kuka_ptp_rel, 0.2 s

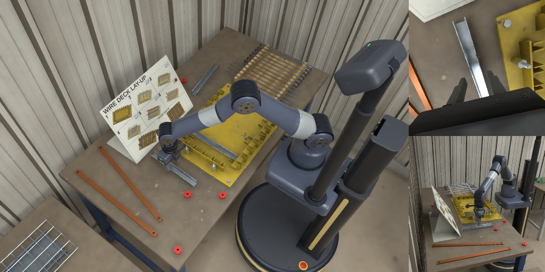R joints -39 59 60 0 60 41, 505 365 899, 0 0 -100, -2 -100 0, 50. Torso joints 551. Base. Camera -86 917 2220, 35 -46 -81, -80 -60 0

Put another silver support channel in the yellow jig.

PTP_REL {A1 -0.02, A2 1.46, A3 0.37, A4 0.00, A5 -1.83, A6 0.03}
